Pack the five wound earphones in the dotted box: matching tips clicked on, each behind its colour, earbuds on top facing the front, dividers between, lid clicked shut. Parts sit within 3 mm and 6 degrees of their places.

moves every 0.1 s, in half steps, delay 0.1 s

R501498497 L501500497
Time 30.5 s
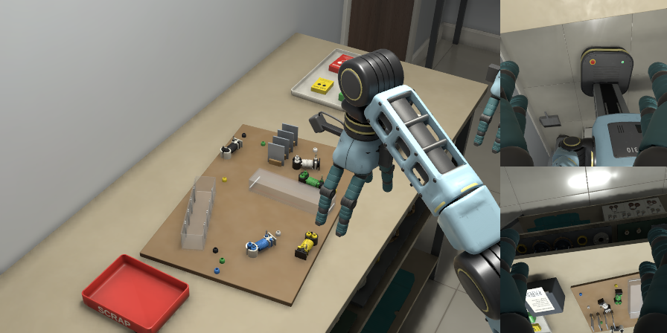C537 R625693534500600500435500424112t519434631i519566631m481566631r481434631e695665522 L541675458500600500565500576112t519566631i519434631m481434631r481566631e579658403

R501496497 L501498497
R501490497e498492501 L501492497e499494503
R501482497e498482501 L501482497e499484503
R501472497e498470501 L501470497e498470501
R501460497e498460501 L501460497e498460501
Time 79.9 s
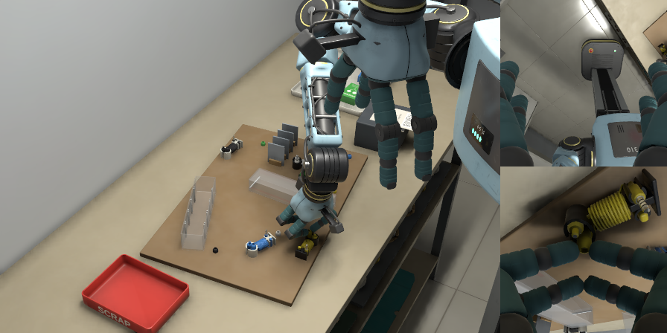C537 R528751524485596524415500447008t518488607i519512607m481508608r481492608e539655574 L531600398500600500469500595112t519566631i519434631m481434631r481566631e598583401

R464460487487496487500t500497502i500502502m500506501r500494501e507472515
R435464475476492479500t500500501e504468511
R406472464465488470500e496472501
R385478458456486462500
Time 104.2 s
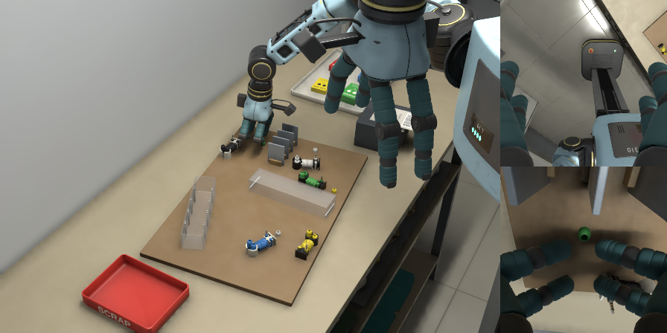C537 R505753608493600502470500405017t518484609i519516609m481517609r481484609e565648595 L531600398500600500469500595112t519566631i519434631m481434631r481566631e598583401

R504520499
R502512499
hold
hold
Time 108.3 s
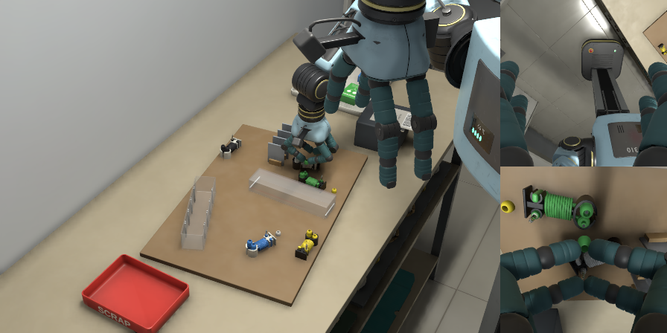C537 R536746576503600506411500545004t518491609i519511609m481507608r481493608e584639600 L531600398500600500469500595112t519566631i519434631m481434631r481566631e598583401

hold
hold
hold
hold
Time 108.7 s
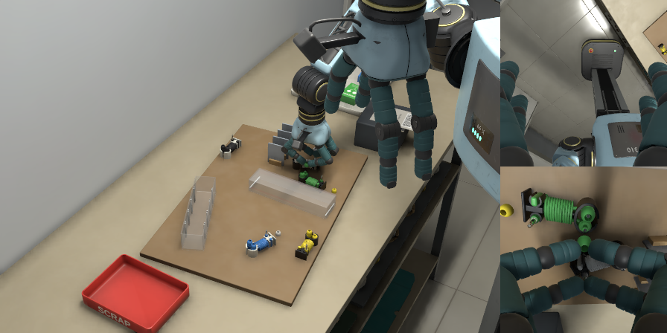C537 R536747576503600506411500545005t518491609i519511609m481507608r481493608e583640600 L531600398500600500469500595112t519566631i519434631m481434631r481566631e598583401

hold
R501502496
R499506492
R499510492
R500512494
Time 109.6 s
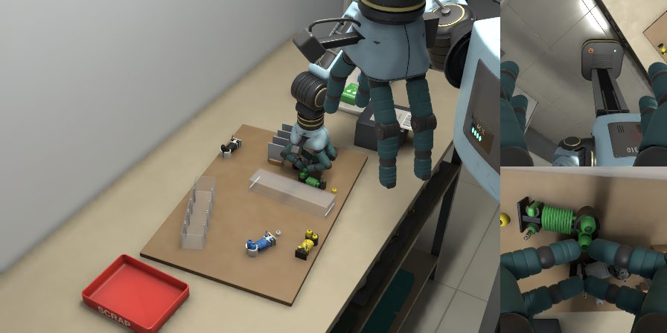C537 R536750575503600506411500545004t518491609i519511608m481507608r481493608e581641599 L531600398500600500469500595112t519566631i519434631m481434631r481566631e598583401

hold
hold
hold
Rt500503499i500496498m500497498r500503498
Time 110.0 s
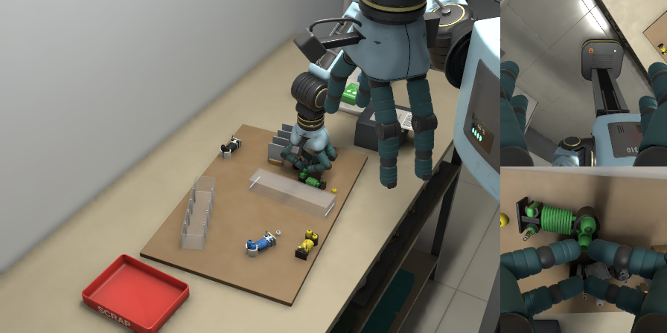C537 R536750575503600506411500545004t518490609i519511608m481507608r481493608e580641599 L531600398500600500469500595112t519566631i519434631m481434631r481566631e598583401

R502502499t500505497i500493496m500494496r500506496
R502508499t500506496i500491494m500492494r500508494
R502514499
R504518499t500506497i500491495
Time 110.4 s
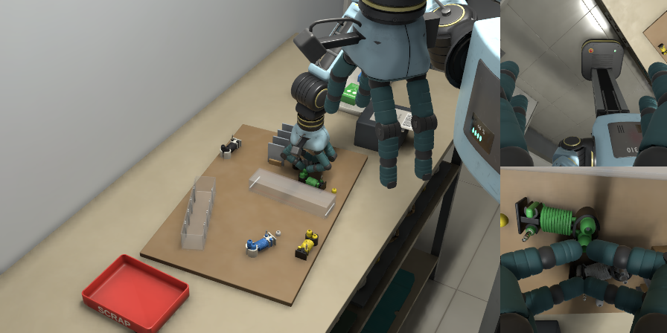C537 R536750575503600506411500545002t518492608i519510607m481506607r481494607e580641599 L531600398500600500469500595112t519566631i519434631m481434631r481566631e598583401

R504520499i500491495
R504518499
hold
hold
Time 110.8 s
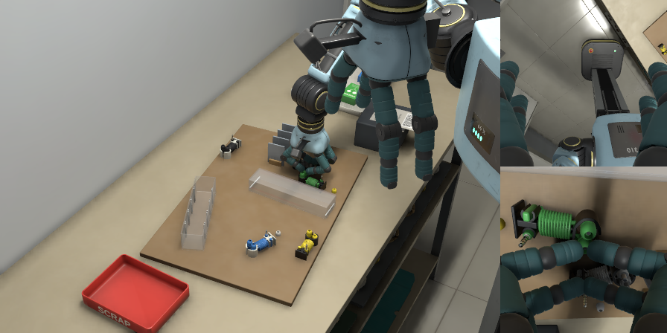C537 R536752575503600505411500545002t518492607i519510607m481506607r481495607e579641599 L531600398500600500469500595112t519566631i519434631m481434631r481566631e598583401

hold
R503510501
hold
Rt500503498i500493496m500495496r500505496
R503508501t500501500i500498499m500498499r500502499
R503504501t500499500i500501500m500501500r500499500
R503496501t500497501i500503501m500503500r500497500
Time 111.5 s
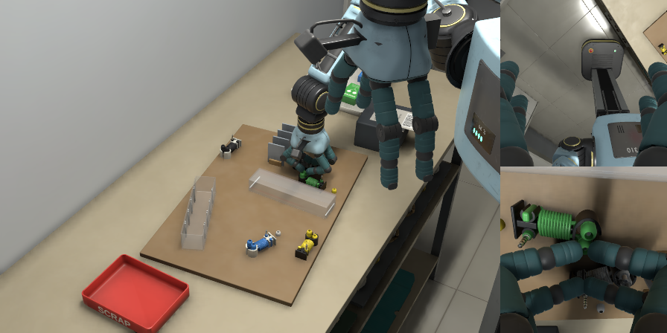C537 R536752575503600505411500545003t518492607i519511606m481506607r481494608e579642599 L531600398500600500469500595112t519566631i519434631m481434631r481566631e597583401

R503486501t500495501i500505501m500505500r500495500
R502468499t500492502i500508502m500508501r500492501
R502450499t500493501m500508501r500492501
R501444497t500496501i500501502
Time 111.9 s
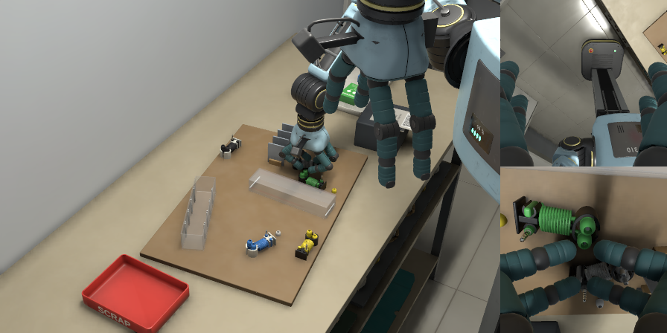C537 R536750575503600506411500545015t518486608i519517608m481512608r481488608e580641599 L531600398500600500469500595112t519566631i519434631m481434631r481566631e598583401

R502450499
R502468499
hold
R502494499
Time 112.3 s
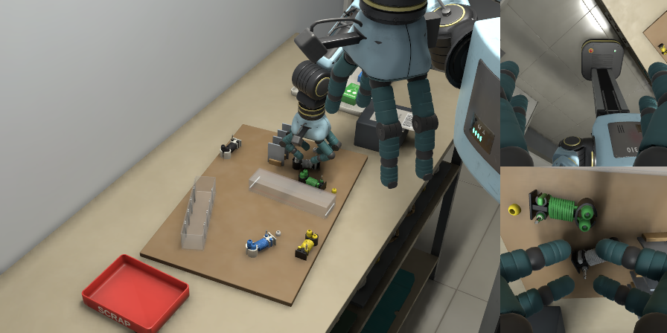C537 R536743575503600506411500545018t518483609i519517609m481516609r481484609e585638600 L531600398500600500469500595112t519566631i519434631m481434631r481566631e598583401

hold
hold
hold
R501498502501490502500t500496500i500505500m500505500r500495500
R500498506499476504500e511502501
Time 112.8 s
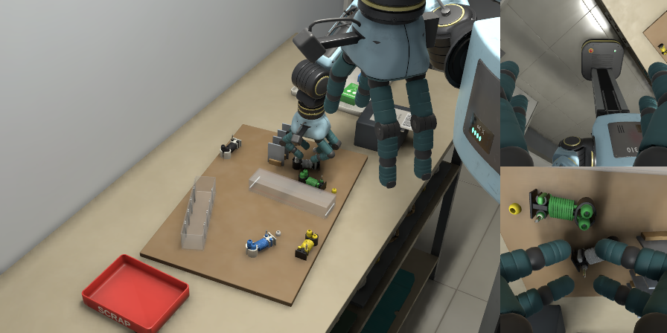C537 R536742575503600506411500545018t518483609i519516609m481516609r481484609e585638600 L531600398500600500469500595112t519566631i519434631m481434631r481566631e598583401

R496498512501452508500t500496500
R493500517500430513500
R492498522503414516500
R491498522506404519500
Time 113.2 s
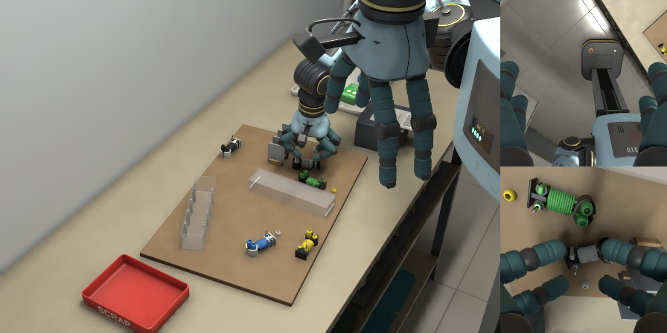C537 R535742577498600506403497526027t518479609i519521609m481521609r481479609e587638600 L531600398500600500469500595112t519566631i519434631m481434631r481566631e598583401

R490496520509400520500e523480499
R490496520513398519500e523482499
R489494518517400520500
R491494516519400519500
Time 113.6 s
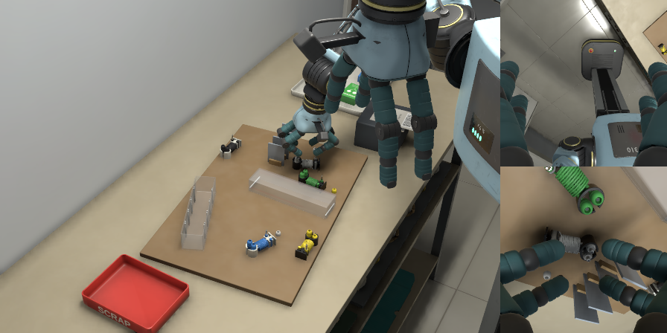C537 R532742580485599505405487473027t518478609i519521609m481521609r481479609e591634600 L531600398500600500469500595112t519566631i519434631m481434631r481566631e598583401

R492494513523400520500
R495494510527400518500
R497492509530402520500e511484496
R498494507532404519500
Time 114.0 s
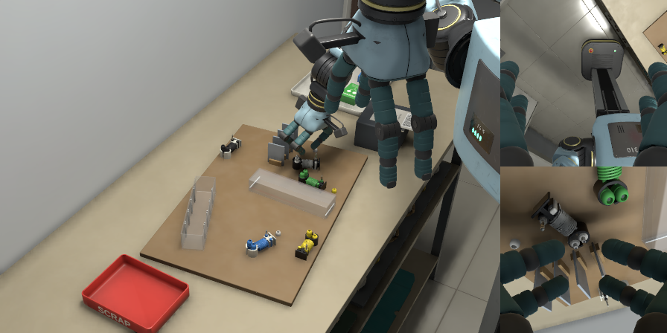C537 R530742583472596505435485426027t518478609i519521609m481521609r481479609e593631599 L531600398500600500469500595112t519566631i519434631m481434631r481566631e598583401

R502506506531414517500
R503518503528430514500
R503526501518452511500
R502528499511472507500
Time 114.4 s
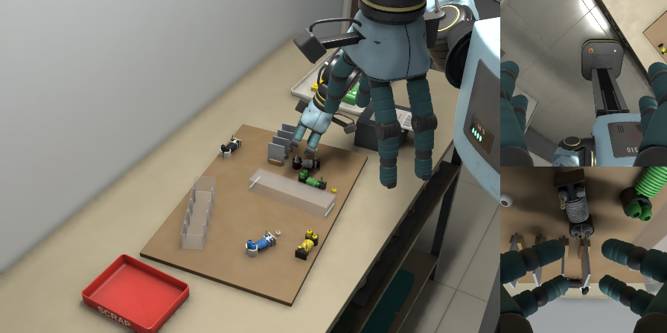C537 R530742584461592504479495402027t518478609i519521609m481521609r481479609e594630599 L531600398500600500469500595112t519566631i519434631m481434631r481566631e598583401

R502520499
hold
hold
hold
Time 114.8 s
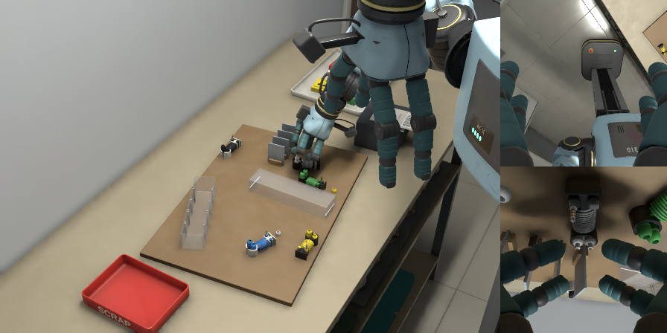C537 R530746584458591503491499400027t518478609i519521609m481521609r481479609e593633599 L531600398500600500469500595112t519566631i519434631m481434631r481566631e597583401

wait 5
R503498501
hold
hold
hold
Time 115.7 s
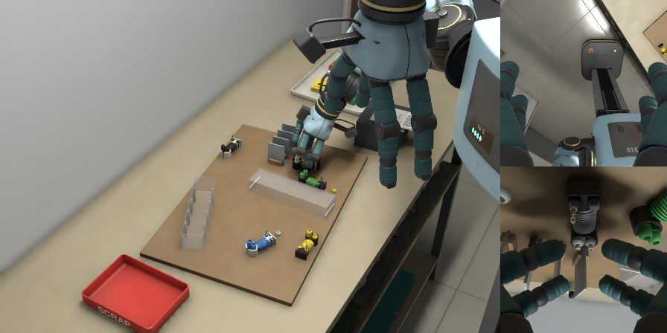C537 R530746584458591503491499400027t518478609i519521609m481521609r481479609e593633599 L531600398500600500469500595112t519566631i519434631m481434631r481566631e598583401

R502508499
R501516497
R501530497500502500500
R501538497
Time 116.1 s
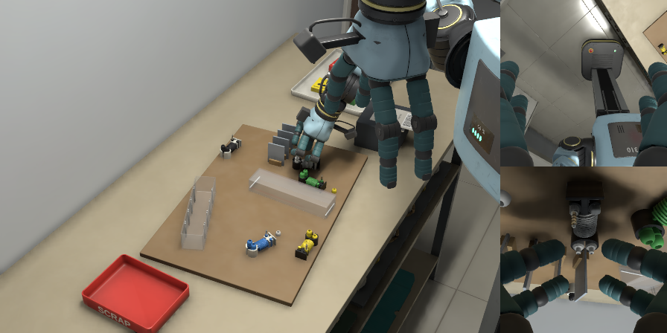C537 R530747584458591503491499400027t518478609i519521609m481521609r481479609e593634600 L531600398500600500469500595112t519566631i519434631m481434631r481566631e598583401

R501538497
R502530499
R502518499
hold
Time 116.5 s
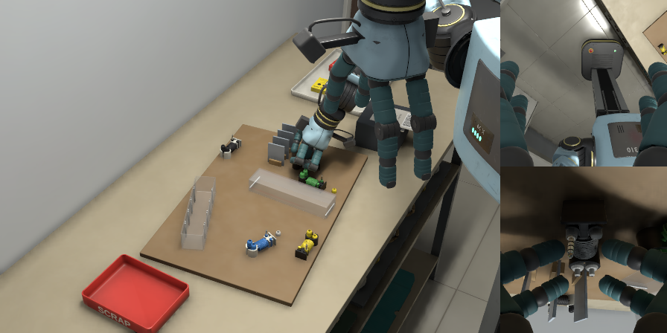C537 R529753584458591504490499401027t518478609i519521609m481521609r481479609e590639600 L531600398500600500469500595112t519566631i519434631m481434631r481566631e598583401

hold
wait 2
Rt500505500i500495500m500495500r500505500
hold
Rt500505500i500495500
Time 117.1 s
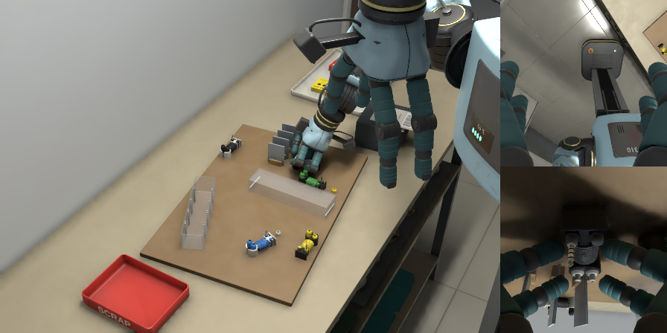C537 R530754584458591504490499401026t518479609i519521609m481521609r481479609e590639600 L531600398500600500469500595112t519566631i519434631m481434631r481566631e598583401

hold
Rt500501499i500498498m500498499r500502499
Rt500502498i500495497m500496498r500504498
Rt500504497i500493495m500495496r500505496
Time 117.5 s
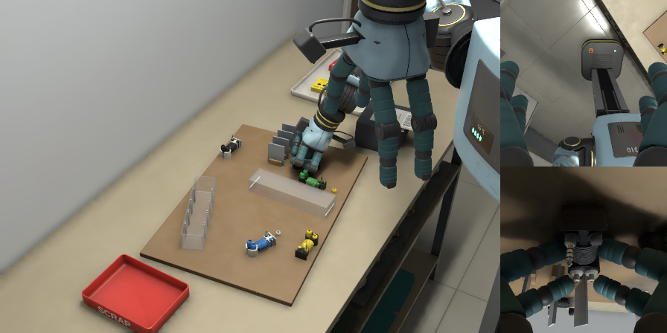C537 R530754584458591504490499401018t518483609i519517609m481516608r481484608e590639600 L531600398500600500469500595112t519566631i519434631m481434631r481566631e598583401

Ri500494496m500496497r500504497
R504498499t500505498i500493497m500496498r500504498
R508494497m500498500
R522492497
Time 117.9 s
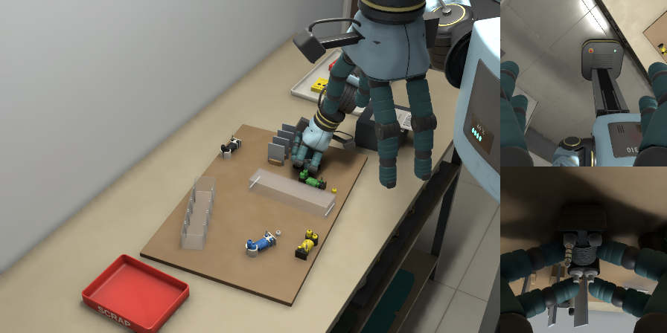C537 R530754584458591504490499401017t518484608i519516609m481511605r481489605e590639600 L531600398500600500469500595112t519566631i519434631m481434631r481566631e598583401

R545490496502498499500i500493496
R561494494
R566500495e554498497
R556504496e549504496
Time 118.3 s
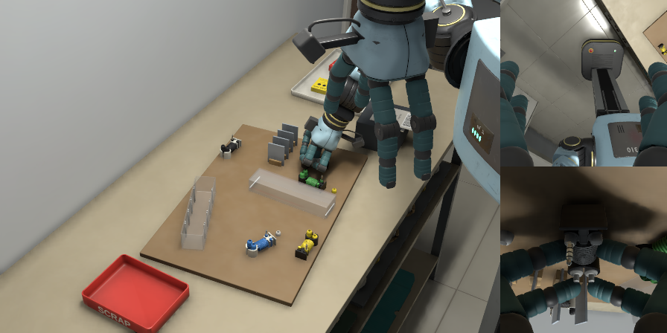C537 R536753584458591504491500400016t518484609i519516609m481511606r481490605e594638600 L531600398500600500469500595112t519566631i519434631m481434631r481566631e598583401

R537506496
R520506497
hold
hold
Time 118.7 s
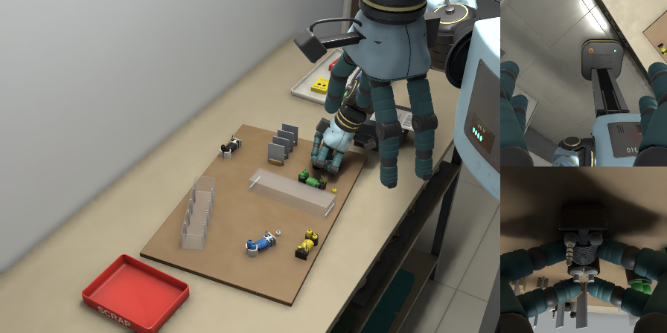C537 R542754583458591504491500400016t518484609i519516609m481511606r481490605e600639599 L531600398500600500469500595112t519566631i519434631m481434631r481566631e597583401

R502500499
hold
hold
Rt500502499i500497498r500500501
Rt500499500i500500501r500500501
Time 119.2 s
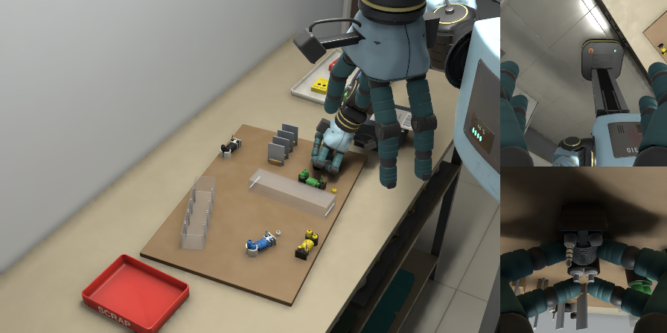C537 R542754583458591504491500400017t518484609i519517609m481511606r481490606e600639599 L531600398500600500469500595112t519566631i519434631m481434631r481566631e598583401

Rt500498500i500502500m500502500r500498500
Rt500496500i500504500m500505500r500496500
Rt500495500i500505500r500495500
Rm500504500r500496500
Rt500499500i500502500m500505501r500495500
Rm500505502r500495502
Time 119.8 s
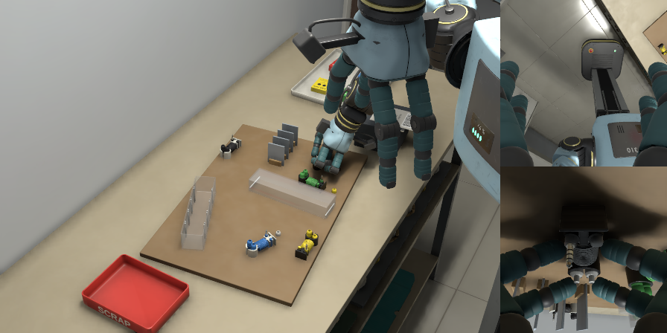C537 R542754583458591504491500400027t518478609i519521609m481515606r481485606e600639599 L531600398500600500469500595112t519566631i519434631m481434631r481566631e597583401

R502492499r500495502
R502482499m500503502r500496502
R502466499r500497502
R504448499m500502501
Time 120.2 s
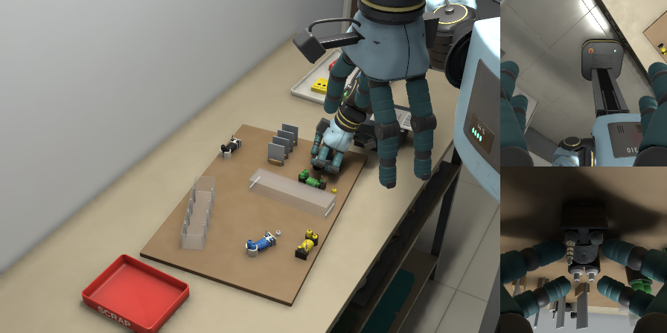C537 R541754583458591504491500400027t518479609i519522609m481520608r481480608e600638599 L531600398500600500469500595112t519566631i519434631m481434631r481566631e597583401

R503442497
R503448497
R501462497
hold
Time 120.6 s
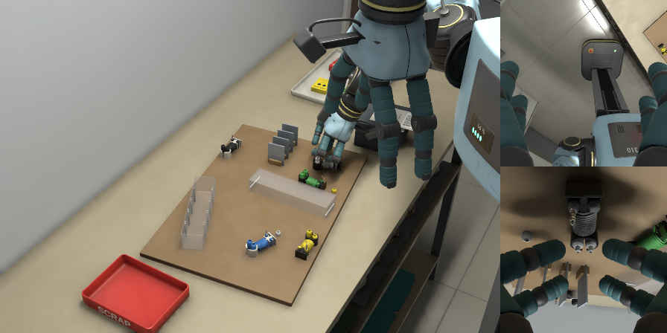C537 R542746583458591504491500400027t518479609i519522609m481521609r481479609e602631598 L531600398500600500469500595112t519566631i519434631m481434631r481566631e598583401

hold
hold
hold
hold
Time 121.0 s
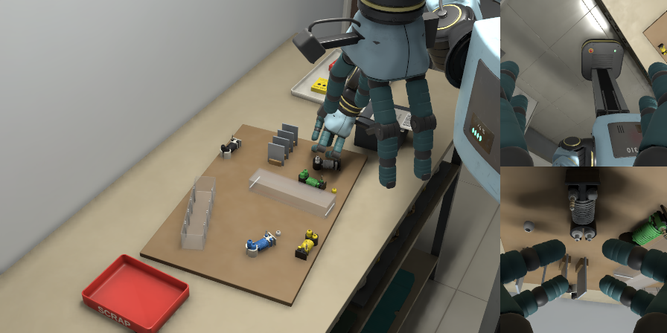C537 R541743583458591504491500400027t518479609i519522609m481522609r481479609e602629598 L531600398500600500469500595112t519566631i519434631m481434631r481566631e597583401

R498498513499510498500t500505500i500495500m500495500r500505500
R494500532497522492500
R484502565496540487500t500502500i500497500m500498500r500502500
R477506588494556481500t500503498i500495497m500495498r500505497
R475516590494560483500t500501500i500499500m500499500r500501500
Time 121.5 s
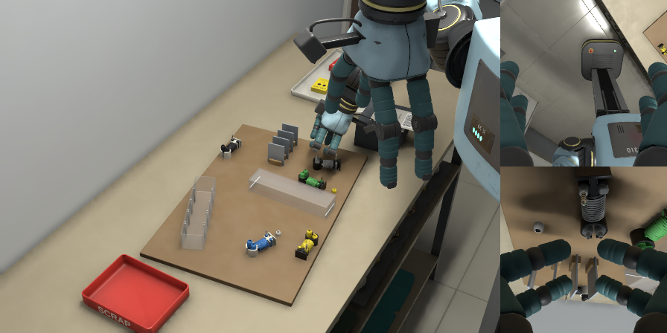C537 R541743588462592507481499402019t518483609i519518609m481518609r481482609e599627598 L531600398500600500469500595112t519566631i519434631m481434631r481566631e597583401

R477528577495552485500
R485534549499536490500t500499501
R494532527
R499520511
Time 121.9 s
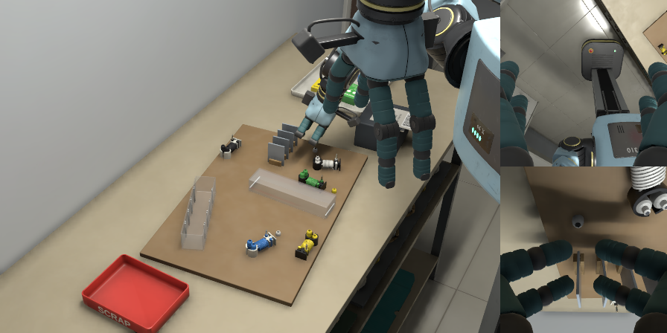C537 R537747601473595513454499411017t518484609i519517609m481516608r481484609e588627598 L531600398500600500469500595112t519566631i519434631m481434631r481566631e598583401

hold
hold
hold
hold
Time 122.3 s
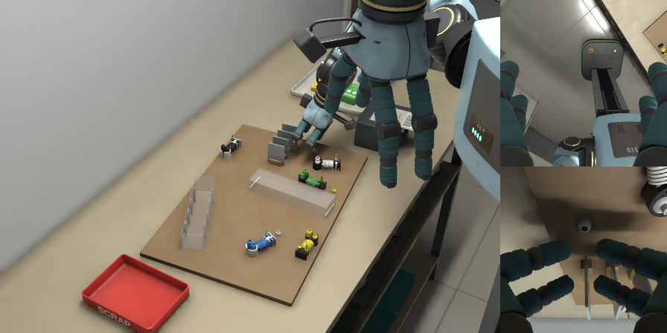C537 R537750602475596515451500413018t518483609i519517609m481516608r481483609e586630599 L531600398500600500469500595112t519566631i519434631m481434631r481566631e598583401

R502506499
R502514499
R502522499
R501526497
R501526497499500503500
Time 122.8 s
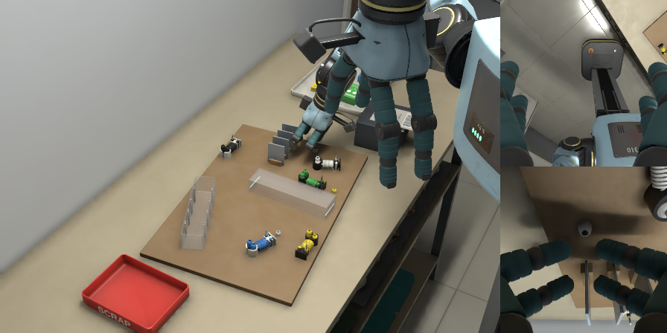C537 R537752602475596515451500413018t518483609i519517609m481516608r481483609e585631599 L531600398500600500469500595112t519566631i519434631m481434631r481566631e598583401

R501522497
hold
hold
hold
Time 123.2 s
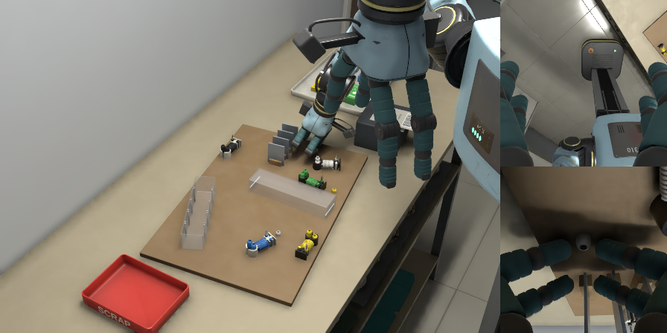C537 R536756602474596514451499413017t518483609i519517609m481516608r481483609e584634599 L531600398500600500469500595112t519566631i519434631m481434631r481566631e598583401

R504502501
Rt500500501
hold
Rt500504501i500496501m500496501r500505500
hold
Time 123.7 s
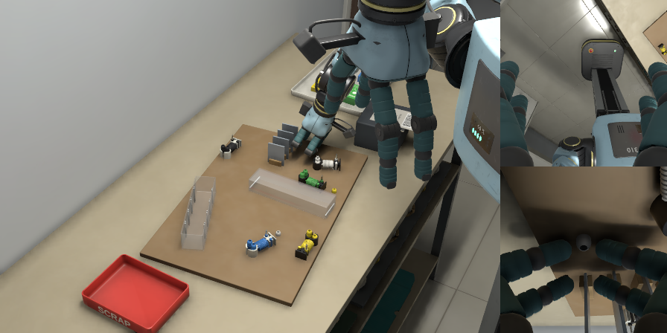C537 R536756602474596514451499413017t518484609i519517609m481516609r481483609e583634599 L531600398500600500469500595112t519566631i519434631m481434631r481566631e598583401

Rt500505500m500495500r500505500
Rt500505500i500495500m500495500r500505500
Rt500505500i500495500m500495500r500505500
R503502501t500505500m500495500r500505500
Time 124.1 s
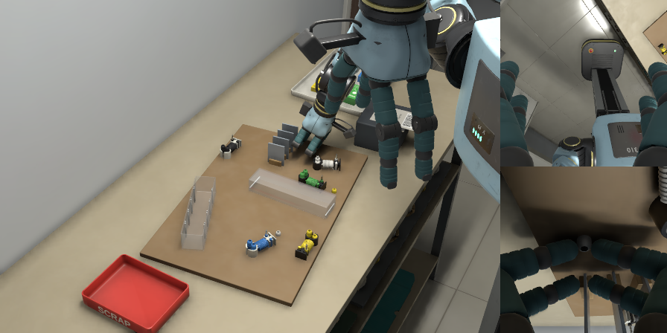C537 R536756602474596514451499413008t518489609i519513609m481511609r481489609e583634599 L531600398500600500469500595112t519566631i519434631m481434631r481566631e598583401

Rt500500501i500501501m500495500r500505500
Ri500500501m500499500r500501500
Rt500501499i500498499m500499499r500501499
hold
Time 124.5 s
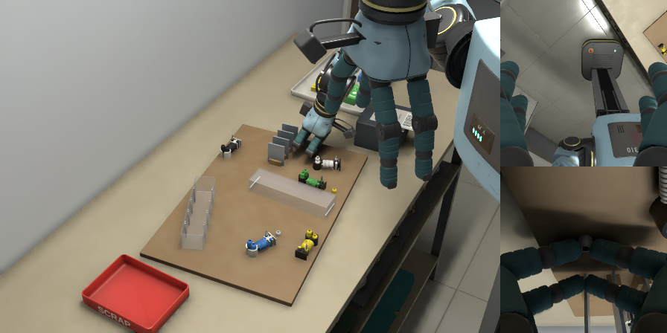C537 R537756602474596514451499413005t518491609i519512608m481507609r481493609e583634599 L531600398500600500469500595112t519566631i519434631m481434631r481566631e598583401

hold
R503496501m500499499
R503488501
R503472501e519482500
R501456497502502499500
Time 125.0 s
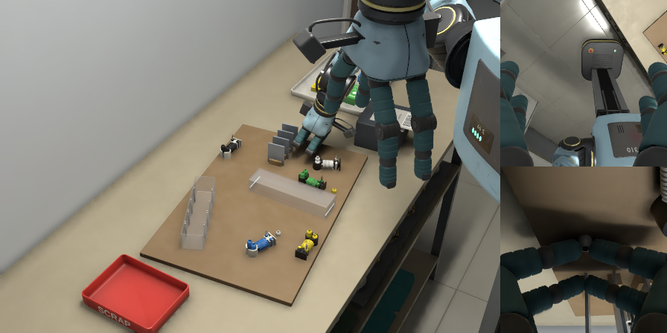C537 R537755602474596514451499413005t518491609i519512608m481507609r481493609e584634599 L531600398500600500469500595112t519566631i519434631m481434631r481566631e598583401

R503448491500510500500i500498499
R505450484499522498500
R507462470499544498500
R508476460499562498500
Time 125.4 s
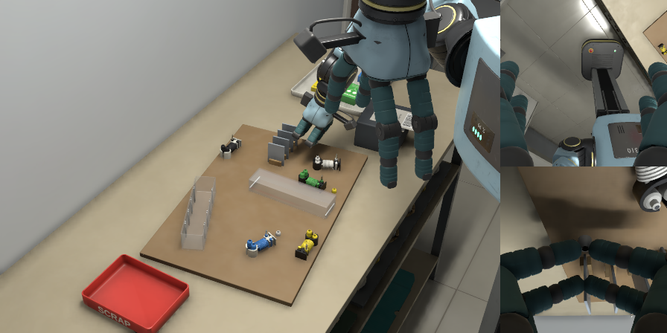C537 R537748601476596516445500416005t518491609i519511608m481507609r481493609e588629599 L531600398500600500469500595112t519566631i519434631m481434631r481566631e598583401

R509488451500574500500
R512494448500576500500
R510498454501564502500
R509498465503550501500
